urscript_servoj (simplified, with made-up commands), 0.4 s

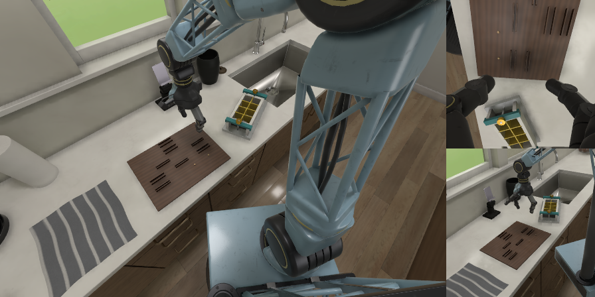R joints -14 12 18 116 -4 51 -1, 524 269 1127, 0 1 -100, 82 58 1, 78, tips 0 -52 176, 30 125 157, 0 50 178, -30 122 159. Torso joints 536. Camera 10 196 1675, 55 -6 -83, -11 -99 0
servoj([-0.2481, 0.2179, 0.3073, 2.0307, -0.0751, 0.8964, -0.0229])
rq_move(124)
set_thumb([0.000, -0.052, 0.176])
set_index([0.030, 0.125, 0.157])
set_middle([0.000, 0.050, 0.178])
set_ring([-0.030, 0.122, 0.159])
set_torso([0.536])

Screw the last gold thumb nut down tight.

servoj([-0.2431, 0.1851, 0.3101, 1.9950, -0.0600, 0.9674, -0.0361])
rq_move(125)
set_middle([0.000, 0.049, 0.178])
set_ring([-0.030, 0.125, 0.156])
